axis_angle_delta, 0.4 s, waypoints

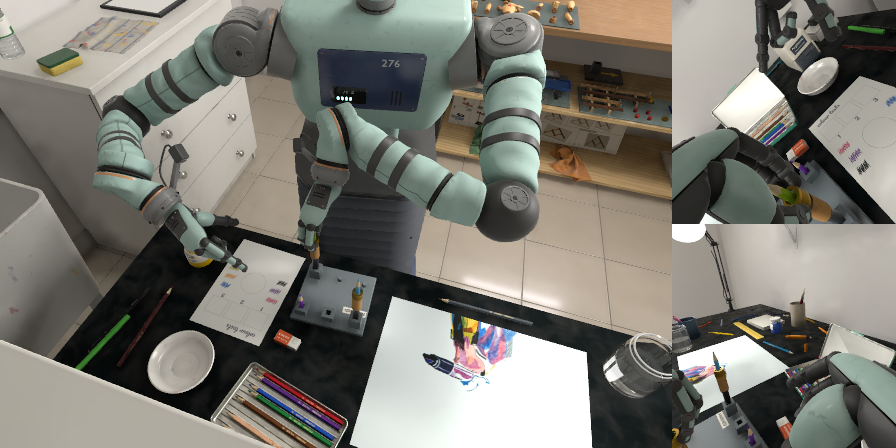R 415 -195 923, -30 71 -64, 92 39 0, 61, tips 13 -11 103, 13 89 104, 5 36 62. L 348 -80 872, 0 -1 -100, -97 23 -1, 14, tips 13 -25 104, 20 -51 105, 5 -51 105. Base. Camera 815 15 1457, -65 -8 -75, -12 99 0

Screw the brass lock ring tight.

right position: 0.1 0.1 0.1; rotation: -0.99 -0.11 0.02 0.1; gripper: 6.1; thumb: 0.0 0.0 0.0; index: 0.0 0.0 0.0; middle: 0.0 0.0 -0.1
left position: 0.1 0.2 -0.1; rotation: 0.03 0.02 -1.00 18.0; gripper: 0.0; thumb: 0.0 -0.6 -0.1; index: 0.0 0.2 0.0; middle: 0.0 0.2 0.0
base: 0.0 0.0 0.0
